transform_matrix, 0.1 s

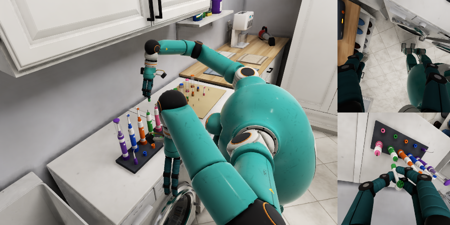R 509 -128 276, 16 17 -97, -8 98 16, 0, tips 0 -6 145, 12 12 147, -12 3 144. L 246 313 277, 0 1 -100, 0 -100 -1, 126, tips 0 75 145, 12 -74 147, -12 -74 147. Base. Camera 120 717 772, 27 -79 -55, -96 -27 -7
right matrix: -0.983 -0.078 0.163 0.509 -0.049 0.984 0.174 -0.128 -0.174 0.163 -0.971 0.276; gripper: 0.000; thumb: 0.000 -0.006 0.145; index: 0.012 0.012 0.147; middle: -0.012 0.003 0.144
left matrix: 1.000 0.002 0.000 0.246 0.002 -1.000 0.010 0.313 0.000 -0.010 -1.000 0.277; gripper: 0.126; thumb: 0.000 0.075 0.145; index: 0.012 -0.074 0.147; middle: -0.012 -0.074 0.147
base: 0.000 0.000 0.000

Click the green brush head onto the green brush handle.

right matrix: -0.982 -0.079 0.169 0.514 -0.048 0.983 0.178 -0.116 -0.181 0.166 -0.969 0.260; thumb: 0.000 0.002 0.141; index: 0.012 -0.001 0.142; middle: -0.012 -0.001 0.142
left matrix: 1.000 0.002 0.000 0.246 0.002 -1.000 0.009 0.312 0.000 -0.009 -1.000 0.277
